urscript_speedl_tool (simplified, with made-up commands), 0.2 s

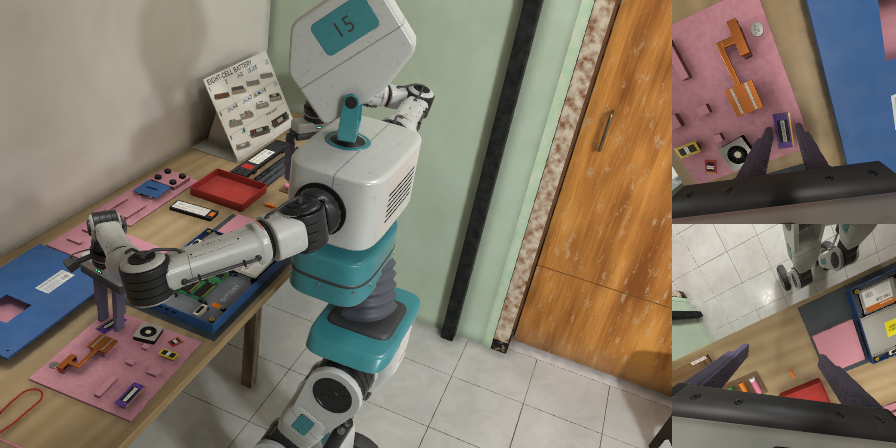R 29 919 1814, 0 100 0, -84 0 -54, 128. L -398 1077 1271, 0 100 0, -83 0 56, 42. Base. Camera 1094, 6 51 86, 99 -12 0

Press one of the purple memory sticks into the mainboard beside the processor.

right: speedl(in_tool([0.000, 0.000, 0.000, 0.00, 0.00, 0.00]), a=5)
right: rq_move(0)
left: speedl(in_tool([0.000, 0.000, 0.000, 0.00, 0.00, 0.00]), a=5)
left: rq_move(219)
set_base([0.000, 0.000, 0.00])
